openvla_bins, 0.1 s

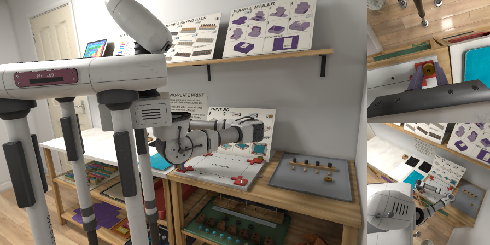R -22 223 1163, 7 97 23, -83 -7 55, 29. Base. Camera 1326, -7 -97 -23

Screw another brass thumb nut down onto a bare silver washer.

128 129 128 130 167 138 0 128 128 128
